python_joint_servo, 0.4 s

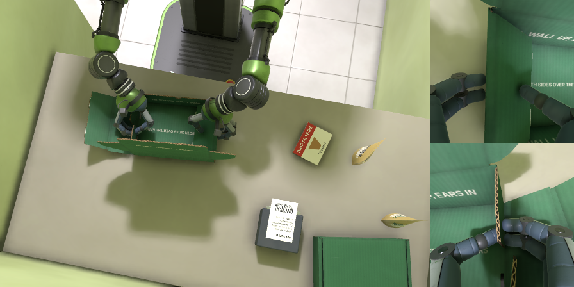R joints -2 -9 92 60 -57 43, 544 -107 29, 73 14 -67, 15 -99 -5, 0, tips 0 -7 128, 12 8 130, -12 8 130. L joints -1 -8 102 49 -73 80, 501 122 48, 40 -12 -91, 4 -99 14, 43, tips 0 31 130, 12 -28 131, -12 -28 131. Torso joints 669. Base. Camera 768 195 1383, -18 -4 -98, -19 98 0
right.servo_j([-0.037, -0.162, 1.608, 1.050, -0.994, 0.750])
right.gripper.move(0.000)
right.move_thumb(0.000, -0.007, 0.128)
right.move_index(0.012, 0.008, 0.130)
right.move_middle(-0.012, 0.008, 0.130)
left.servo_j([-0.010, -0.142, 1.784, 0.855, -1.268, 1.394])
left.gripper.move(0.043)
left.move_thumb(0.000, 0.031, 0.130)
left.move_index(0.012, -0.028, 0.131)
left.move_middle(-0.012, -0.028, 0.131)
torso.move(0.669)
base.move(0.000, 0.000, 0.000)

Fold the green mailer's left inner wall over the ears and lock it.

right.servo_j([-0.033, -0.164, 1.584, 1.082, -0.984, 0.701])
right.move_thumb(0.000, 0.006, 0.120)
right.move_index(0.012, -0.004, 0.123)
right.move_middle(-0.012, -0.009, 0.115)
left.servo_j([-0.132, -0.148, 1.703, 0.658, -0.970, 1.387])
left.gripper.move(0.029)
left.move_thumb(0.000, 0.019, 0.125)
left.move_index(0.012, -0.020, 0.128)
left.move_middle(-0.012, -0.021, 0.128)
